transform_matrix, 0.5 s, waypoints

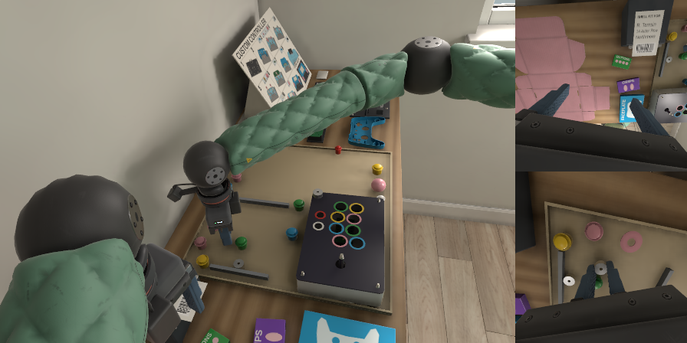R 901 104 834, 0 0 -100, 64 -77 0, 21. L 742 394 1043, 0 0 -100, 0 -100 0, 110. Base. Camera 514 461 1447, 46 -61 -65, -84 -52 -11
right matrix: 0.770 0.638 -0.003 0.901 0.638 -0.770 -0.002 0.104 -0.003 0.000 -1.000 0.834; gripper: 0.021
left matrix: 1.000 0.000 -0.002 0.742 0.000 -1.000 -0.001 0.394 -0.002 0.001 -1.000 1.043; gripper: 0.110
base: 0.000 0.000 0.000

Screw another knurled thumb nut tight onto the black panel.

right matrix: 0.178 0.984 0.002 0.865 0.984 -0.178 -0.003 0.105 -0.003 0.002 -1.000 0.864; gripper: 0.000
left matrix: 1.000 0.000 0.001 0.742 0.000 -1.000 0.000 0.394 0.001 0.000 -1.000 1.043
